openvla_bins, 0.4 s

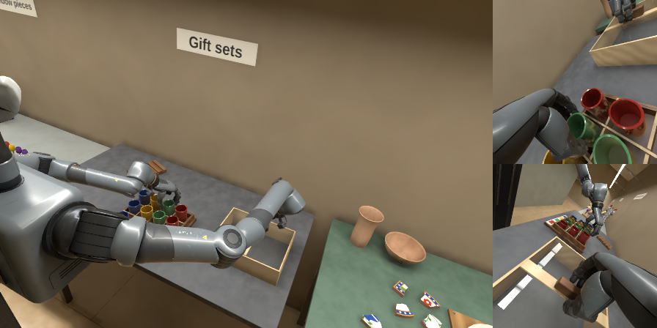R 34 269 1107, -16 83 54, -90 -34 26, 33, tips 17 22 124, 26 71 124, 6 72 125, -13 40 66. L -339 173 1212, -13 83 55, -78 26 -57, 42, tips 17 -17 124, 26 -76 124, 6 -74 124, -14 -43 58. Base. Camera 1737, 12 -84 -53

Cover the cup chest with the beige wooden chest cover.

128 129 128 128 128 128 27 128 141 127 127 119 128 128 118 128 128 128 128 128 128 128 128 128 128 110 127 135 129 128 124 128 128 126 128 128 128 128 128 128 128
